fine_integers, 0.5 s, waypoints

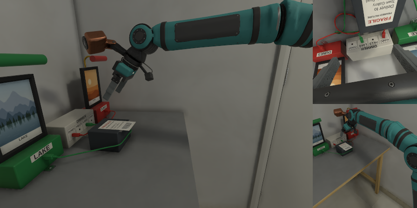R 922 153 184, 54 21 -82, -36 93 0, 110. Camera 506 595 308, 45 -85 -28, -89 -46 -2
92182,15329,18443,-4619,24915,1495,11000

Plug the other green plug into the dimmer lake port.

done
